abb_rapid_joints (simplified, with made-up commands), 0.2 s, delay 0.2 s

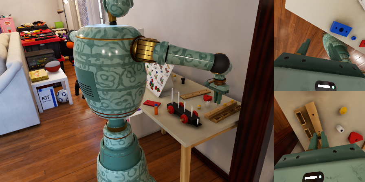R joints 76 56 -96 81 -120 79 20, 488 -387 83, 0 0 -100, 26 97 0, 13. L joints 80 86 -93 130 105 -92 73, 319 373 181, 0 0 -100, 1 -100 0, 62. Torso joints 375. Base. Camera -612 -880 711, 61 67 -43, 72 -69 -6
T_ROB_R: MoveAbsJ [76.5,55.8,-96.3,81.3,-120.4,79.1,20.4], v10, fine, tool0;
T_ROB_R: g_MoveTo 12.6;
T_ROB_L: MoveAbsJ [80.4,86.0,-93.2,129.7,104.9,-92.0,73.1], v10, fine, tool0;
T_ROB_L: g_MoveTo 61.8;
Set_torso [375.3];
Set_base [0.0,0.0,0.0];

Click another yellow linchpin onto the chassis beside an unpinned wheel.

T_ROB_R: MoveAbsJ [81.7,64.5,-96.8,107.2,-126.5,87.8,31.4], v600, fine, tool0;
T_ROB_R: g_MoveTo 0.3;
